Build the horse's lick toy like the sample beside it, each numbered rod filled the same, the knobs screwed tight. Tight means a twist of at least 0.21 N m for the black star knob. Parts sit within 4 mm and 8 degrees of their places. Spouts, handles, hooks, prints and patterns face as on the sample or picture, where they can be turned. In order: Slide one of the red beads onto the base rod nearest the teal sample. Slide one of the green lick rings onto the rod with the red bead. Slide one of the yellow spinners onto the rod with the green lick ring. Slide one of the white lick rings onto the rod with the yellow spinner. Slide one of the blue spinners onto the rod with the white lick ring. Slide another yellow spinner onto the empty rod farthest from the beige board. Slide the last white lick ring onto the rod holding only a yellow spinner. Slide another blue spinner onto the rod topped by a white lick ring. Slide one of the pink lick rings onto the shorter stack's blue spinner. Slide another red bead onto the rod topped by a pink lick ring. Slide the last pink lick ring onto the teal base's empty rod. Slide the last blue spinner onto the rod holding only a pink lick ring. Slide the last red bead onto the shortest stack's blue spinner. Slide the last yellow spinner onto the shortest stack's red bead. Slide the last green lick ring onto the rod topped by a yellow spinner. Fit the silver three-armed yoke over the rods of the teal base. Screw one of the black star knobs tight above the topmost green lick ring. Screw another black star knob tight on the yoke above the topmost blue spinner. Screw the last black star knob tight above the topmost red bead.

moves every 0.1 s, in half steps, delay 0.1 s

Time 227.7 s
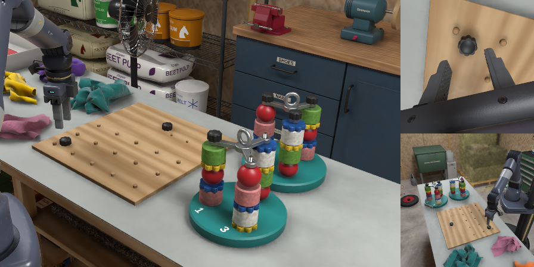C527 R413661573500600499514501599046e405552505

hold
hold
hold
R503500497
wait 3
R498514499
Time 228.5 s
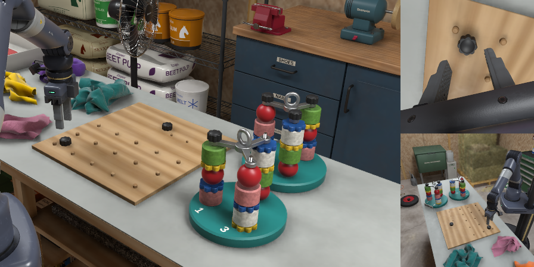C527 R413661573500600499515501599046e405552505

R498534499
R501552498
R501562498
R499552497502500501500
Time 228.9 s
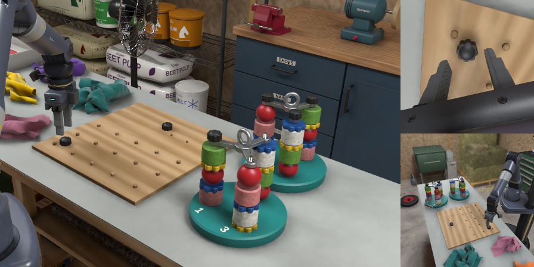C527 R413670573500600499515501599046e406556510

R499532497
R502514496
R501502498
hold
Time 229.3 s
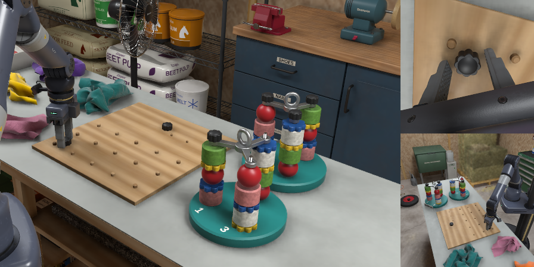C527 R413677573500600500515500599046e406558512

R501498498500500500460
R501498498500500500460
R501498498500500500460
R499498497500500500465
